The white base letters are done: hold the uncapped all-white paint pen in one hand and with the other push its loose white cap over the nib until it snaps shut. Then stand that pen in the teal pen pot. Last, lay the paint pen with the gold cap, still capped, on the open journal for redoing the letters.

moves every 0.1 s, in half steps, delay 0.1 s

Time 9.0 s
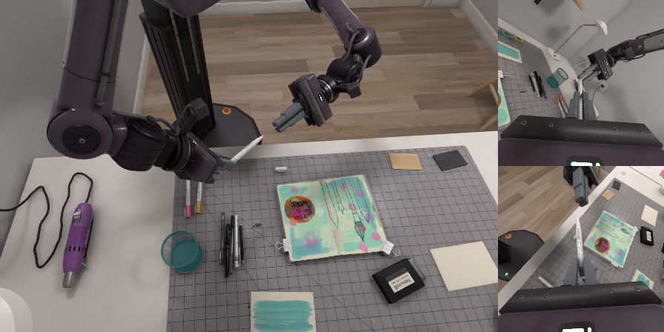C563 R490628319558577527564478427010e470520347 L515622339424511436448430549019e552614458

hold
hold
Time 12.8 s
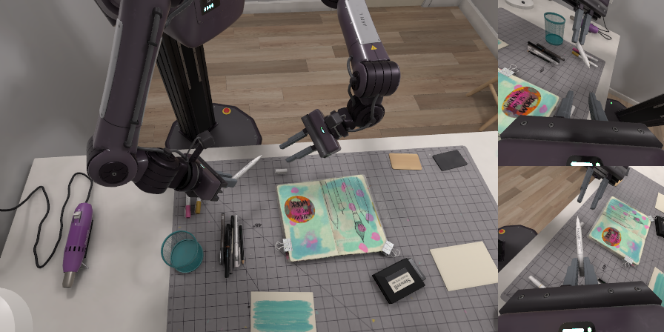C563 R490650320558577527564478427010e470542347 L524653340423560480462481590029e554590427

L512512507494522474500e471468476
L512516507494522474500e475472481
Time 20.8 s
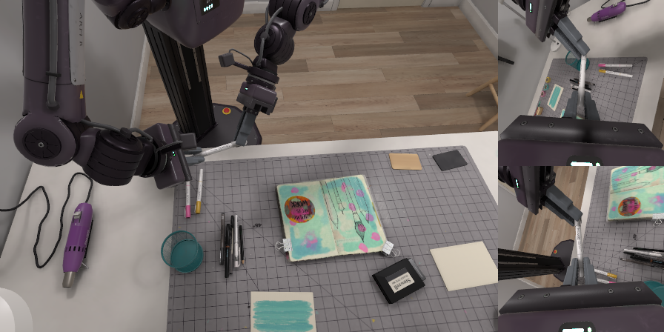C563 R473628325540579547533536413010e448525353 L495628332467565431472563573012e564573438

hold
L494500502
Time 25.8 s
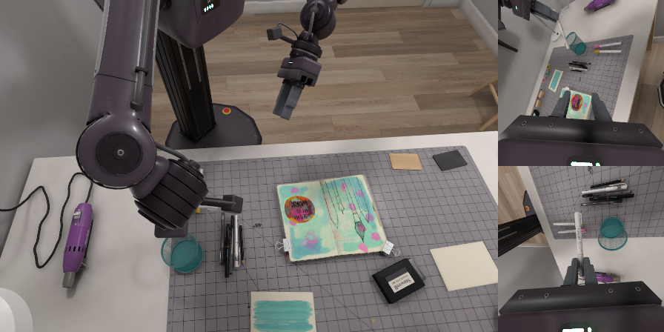C563 R463625293469592526499526404010e469536353 L519626350467565432473563573040e576573465

R485488457490502533500
R485490457490502535500
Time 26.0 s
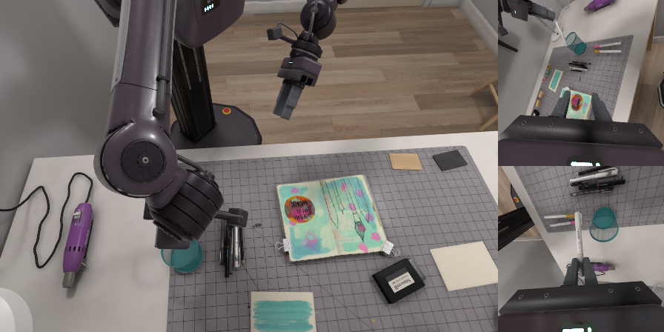C563 R462624289461589523496523403010e471538352 L519626350467565432473563573040e576573465

R485490457490504535500
R486492463490502533500
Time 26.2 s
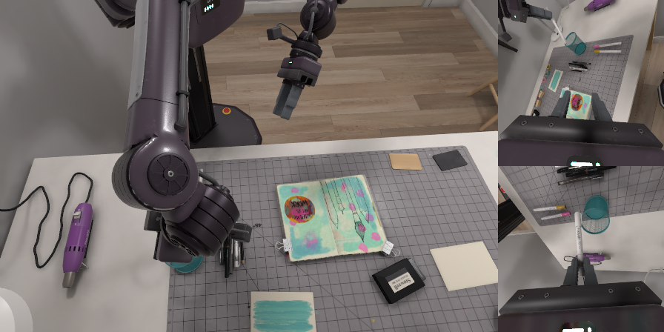C563 R460623282447582520490518402010e473544349 L519626350467565432473563573040e576573464

R488498471490502529500
R491504485491502523500
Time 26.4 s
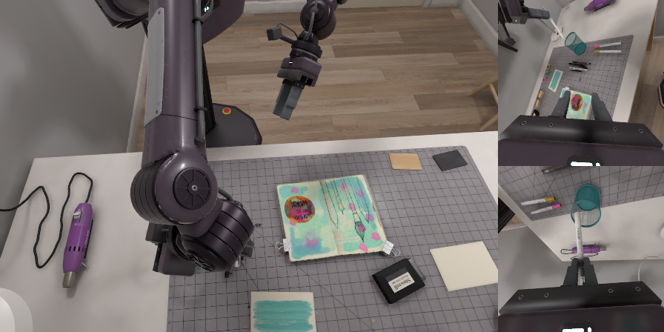C563 R459623279439577518489514402010e475547348 L519626350467565432473563573040e576573464

R494508498493500516500
R498506504
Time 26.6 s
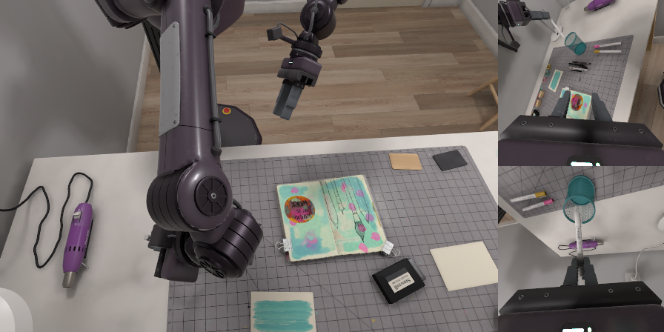C563 R458624278433572516487510401010e478552348 L519626350467565432473563573040e576573465

hold
hold
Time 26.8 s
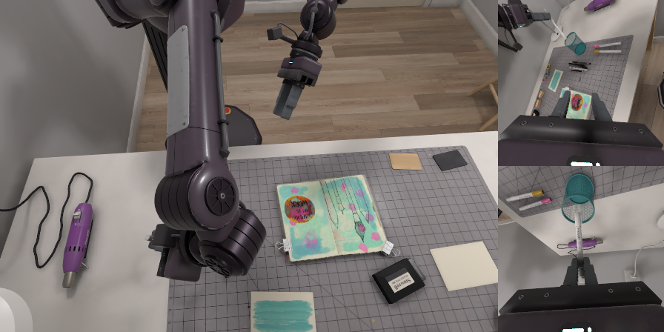C563 R458624278432572516487509401010e479552348 L519626350467565432473563573040e576573465

hold
hold
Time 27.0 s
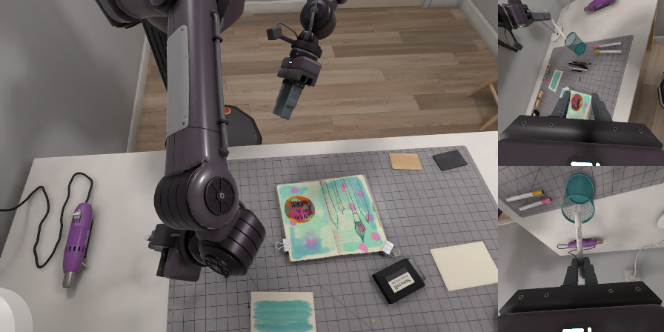C563 R458624278432572516487510401010e479552348 L519626350467565432473563573040e576573465

R498512504 L492504502500496504485
R498528504 L482508499502490508500
R496546504 L470516494503482512500
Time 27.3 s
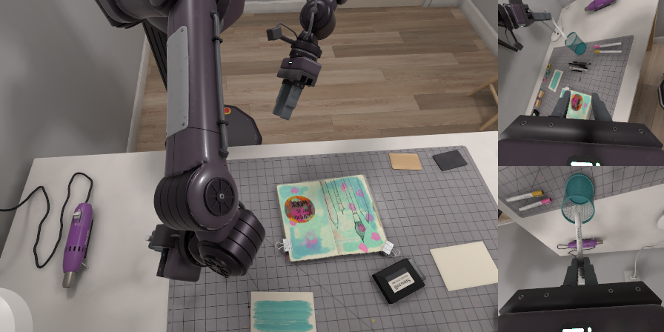C563 R458625278433572516487510401010e479553347 L518627350467565431471562573040e576573464

R494562502 L461522490503478514500
R492572504 L455526487503474516500e490522461
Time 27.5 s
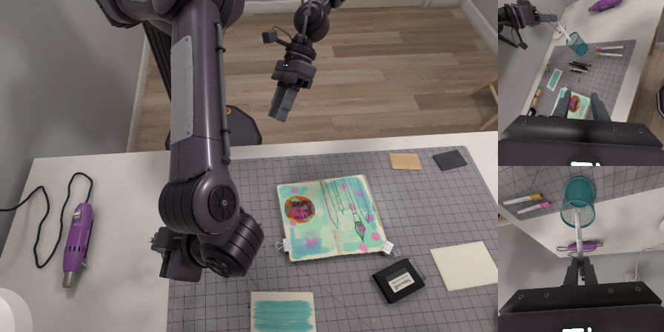C563 R457632278432572516487510401010e480558346 L514629349469564430461559571025e575576460

R494572504500500500500 L451528489505472520500e487524455
R496560504 L450528491505470520500e485528455
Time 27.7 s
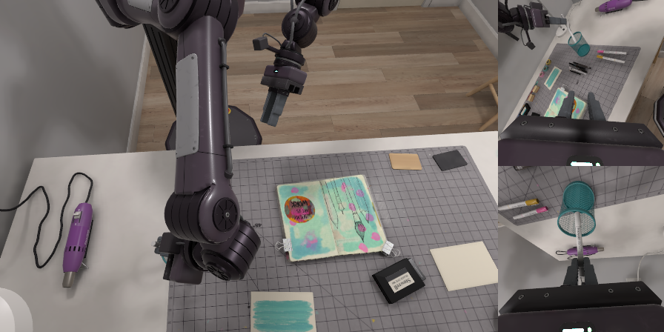C563 R457641278432572516487510401010e481562345 L509632347472563428450555567025e574578455

R496546504 L453528489505470520500e481528453
R498534504 L451528489503472520500e481534453
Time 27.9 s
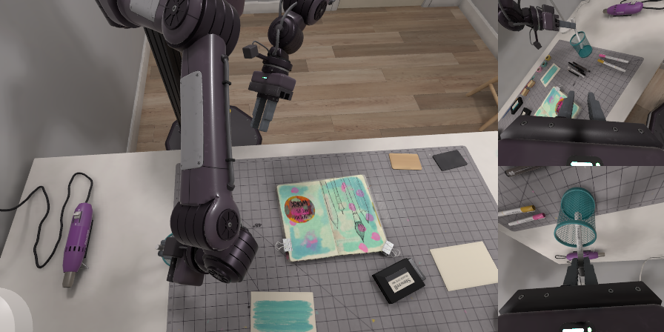C563 R456647278432572516487510401010e481566344 L504636346476563426438549562025e572581450

R500526504 L450528491503472520500
R502514502 L453526489505472520500
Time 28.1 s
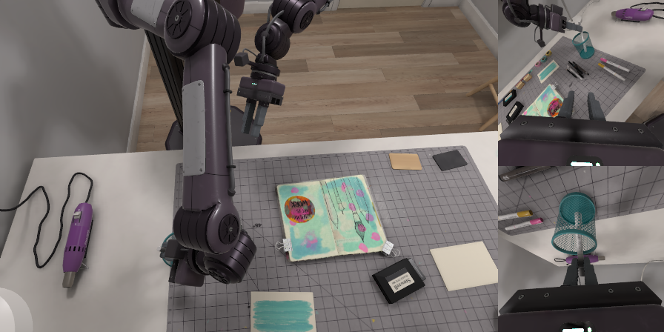C563 R456650278432572516487510401010e481567343 L500638344478562425431545557025e571584447

R500502502500500500524 L453528489505470518500
L451530489505470518500
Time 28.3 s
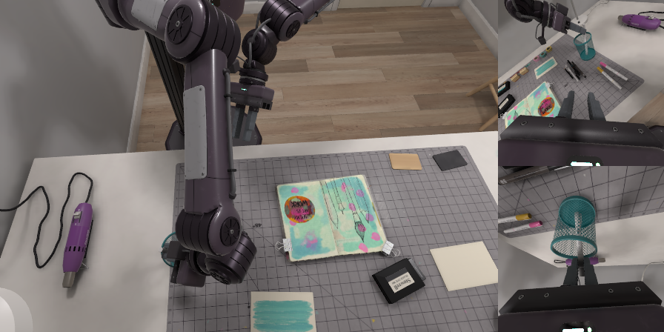C563 R456652278432572516487510401010e481568343 L494641343481562424422538550025e567588442

L451530489505472520500
R500500504 L453528489505472520500
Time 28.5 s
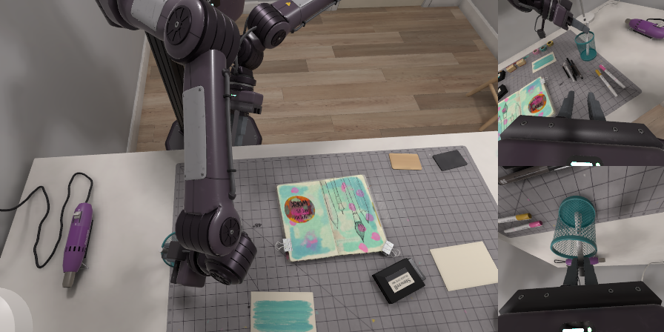C563 R456652278432572516487510401010e481568343 L489645342486562423414531541025e563592436

L452528491505470518500
L450528491505470518500
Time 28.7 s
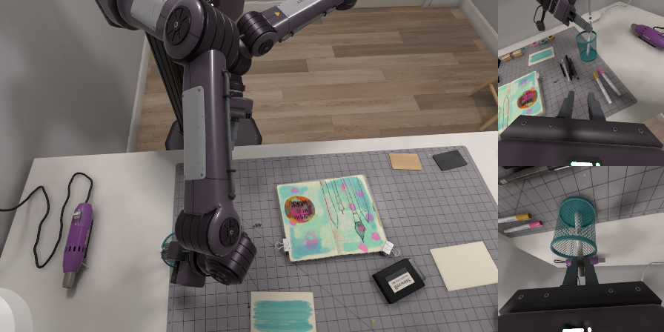C563 R456652278432572517487510401019e481568343 L483648340489563423408523531025e558597432

R500494504 L450530491503472520500
R506486502 L453534489503472520500
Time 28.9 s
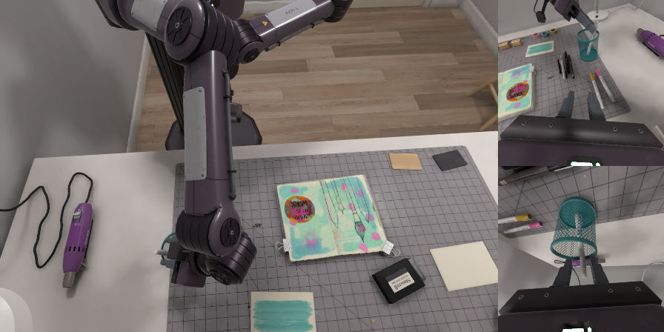C563 R456652278432572517487510401034e481568343 L478652339494564423403516521025e552602427

R514472501 L457538487505474518500
R524454501 L467544482503480514500
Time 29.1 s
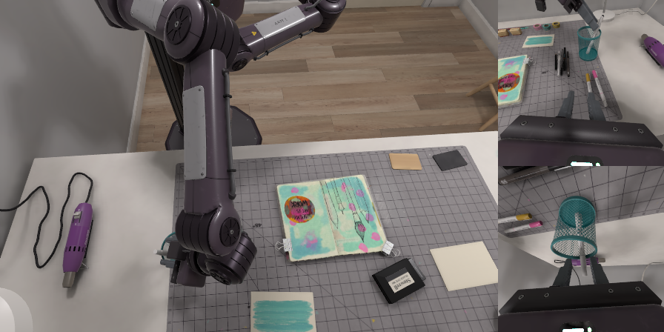C563 R457651278432572516487510401034e481568343 L473656337497564423401508510025e546608425

R532438508 L479550479502488508500
R527434526 L491546483500494504500
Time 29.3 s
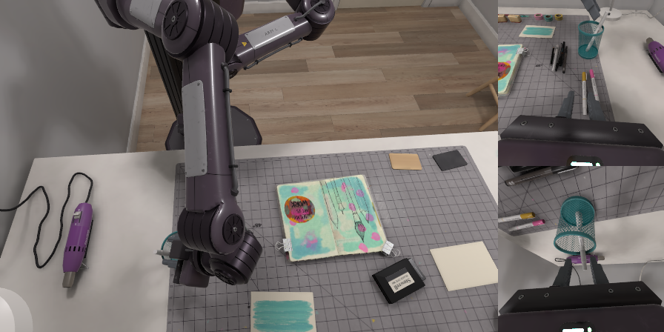C563 R460645277432572516487510401034e481563344 L468662334500566424400501501025e539612422

R516438541 L499534488
R508454541 L502516496
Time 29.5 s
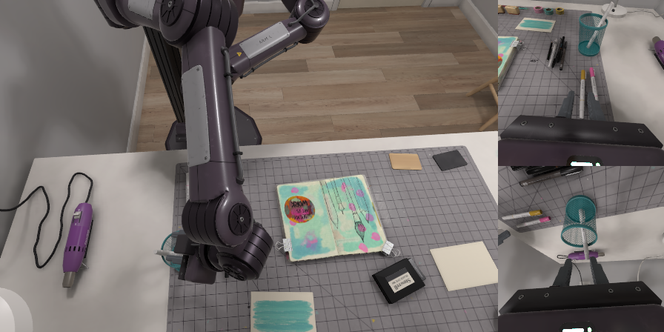C563 R462640279432572516487510401034e481560346 L467666332501566425400500499025e538612421

R504470528
R501486514
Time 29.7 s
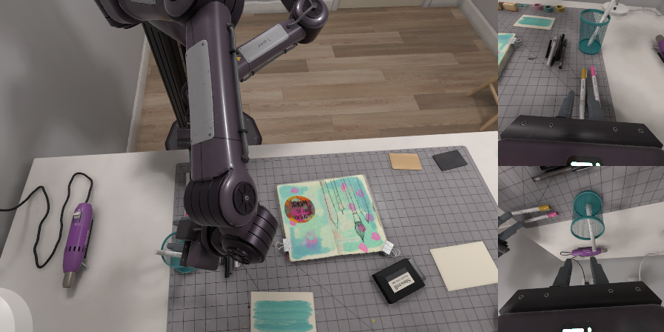C563 R464634284432572516487510401034e483556350 L468669332501565424400500499025e538612421

L500500500
hold
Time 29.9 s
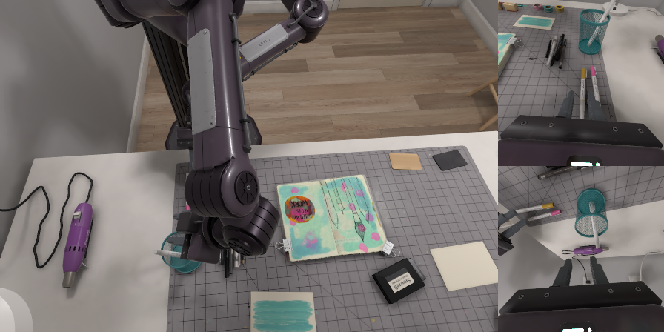C563 R464633285432572516487510401034e484554352 L468669332500565424400500499025e538612421

hold
hold
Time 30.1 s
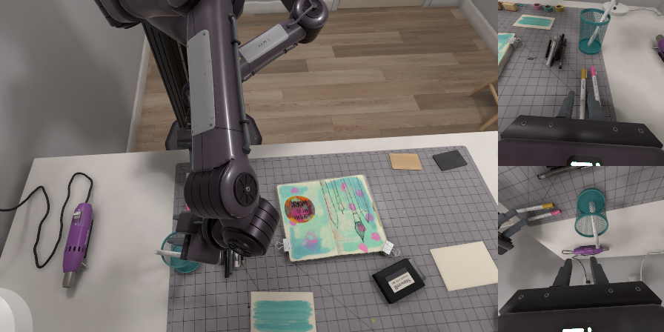C563 R464633285432572516487510401034e484554352 L468669331500565424400500499025e538612421

R500496504
L498504502
L494516500
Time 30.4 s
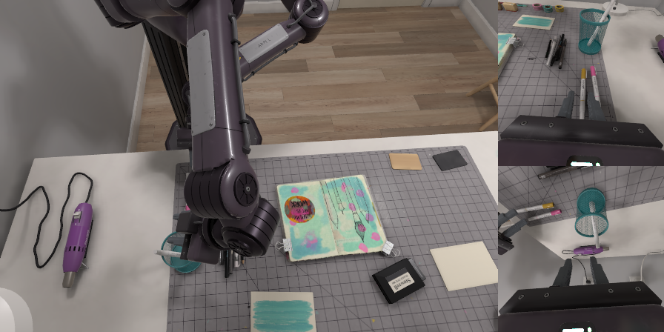C563 R464633285432572516487510401034e484554352 L468669331500565424400500500025e537612421

L492524496
L492530494
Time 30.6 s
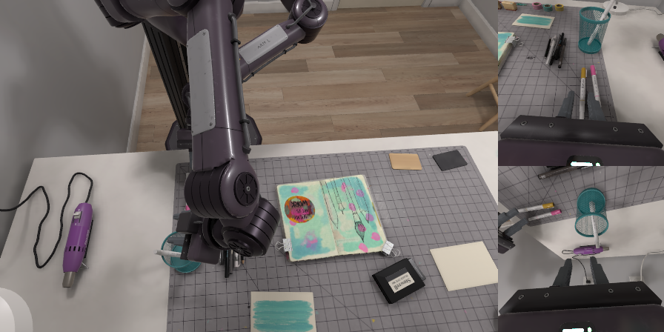C563 R464633285432572516487510401034e484554352 L467671331500565424400500499025e537612421

L494530492
L496526492e486514499
